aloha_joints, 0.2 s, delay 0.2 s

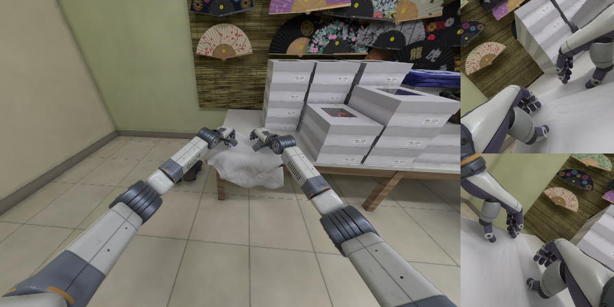R joints 61 10 -37 56 38 -33 0, 837 -59 372, 53 24 -81, 74 33 59, 38, tips 16 21 124, 21 74 126, 4 74 125, -12 75 122, -27 77 109. L joints 67 12 -50 53 34 -34 18, 844 63 372, 51 -18 -84, -80 28 -54, 40, tips 17 -20 125, 21 -74 126, 4 -74 125, -13 -75 121, -28 -77 109. Torso joints 44. Base. Head 5 34. Camera 136 7 775, 82 7 -56, 8 -100 0
[1.173, 0.210, -0.871, 0.932, 0.591, -0.591, 0.310, 0.41, 0.017, -0.020, 0.125, 0.021, -0.074, 0.126, 0.004, -0.074, 0.125, -0.013, -0.075, 0.121, -0.028, -0.077, 0.109, 1.064, 0.169, -0.637, 0.974, 0.667, -0.577, -0.008, 0.39, 0.016, 0.021, 0.124, 0.021, 0.074, 0.126, 0.004, 0.074, 0.125, -0.012, 0.075, 0.122, -0.027, 0.077, 0.109, 0.044, 0.000, 0.000, 0.000, 0.083, 0.601]

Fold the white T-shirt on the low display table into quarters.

[1.251, 0.073, -0.900, 0.593, 0.766, -0.358, 0.102, 0.49, 0.012, -0.012, 0.125, 0.021, -0.075, 0.126, 0.004, -0.075, 0.125, -0.012, -0.075, 0.121, -0.028, -0.077, 0.110, 0.957, 0.206, -0.622, 1.232, 0.519, -0.744, 0.152, 0.52, 0.014, 0.009, 0.125, 0.021, 0.075, 0.126, 0.004, 0.074, 0.125, -0.012, 0.075, 0.122, -0.027, 0.077, 0.109, 0.044, 0.000, 0.000, 0.000, 0.083, 0.601]
